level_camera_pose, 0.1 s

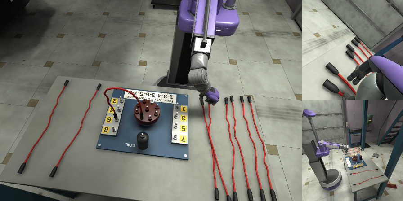R 314 775 544, -6 100 0, 100 6 1, 27, tips 15 26 122, 23 68 123, 6 69 123, -9 31 78, -18 33 70. Base. Camera 823, 2 82 57, 100 -2 0
R579694386494600500600506501027t500500500i500500500m500500500r500500500l500500500 B500500500

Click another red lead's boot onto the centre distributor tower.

R578695387494600500600506502027i500501500l500500501
